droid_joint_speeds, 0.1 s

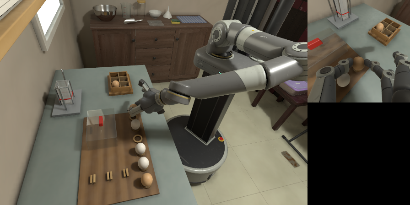R joints -68 79 -72 117 35 40 138, 561 -95 95, 15 -71 -68, -97 -23 2, 28, tips 0 -27 176, 30 103 172, 0 25 178, -30 101 173. Torso joints 797. Base. Camera 940 376 676, -54 -50 -67, -73 68 7

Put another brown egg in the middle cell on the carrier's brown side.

[-0.02, -0.03, -0.03, 0.02, -0.03, 0.02, -0.02, 0.91, 0.000, 0.000, 0.000, 0.000, -0.020, 0.010, 0.000, 0.000, 0.000, 0.000, -0.018, 0.011, 0.000, 0.000, 0.000, 0.00]
